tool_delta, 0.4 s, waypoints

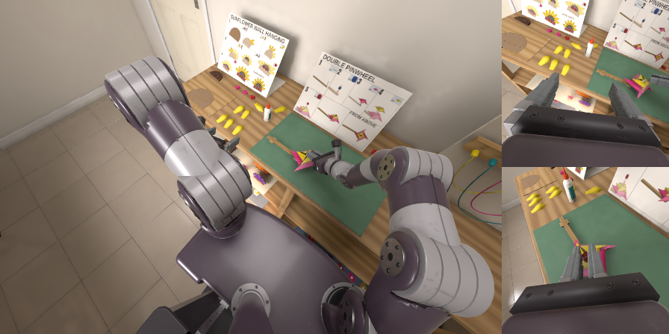R 258 689 443, -33 55 76, 92 0 39, 15. L -98 574 447, 43 50 75, 88 -4 -47, 94. Base. Camera 796, 0 88 48, 100 0 0

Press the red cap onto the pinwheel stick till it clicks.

R504499515500500500485 L500499500500500500500 B500500500
